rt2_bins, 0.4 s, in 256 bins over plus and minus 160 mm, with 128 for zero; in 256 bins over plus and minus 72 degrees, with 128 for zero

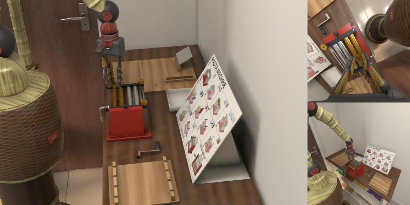R 389 190 188, -1 1 -100, -100 -4 1, 22. Base. Camera 1177 -1131 1026, -37 77 -52, 91 40 -5

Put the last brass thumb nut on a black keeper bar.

0 139 70 127 127 128 146 231 128 128 128
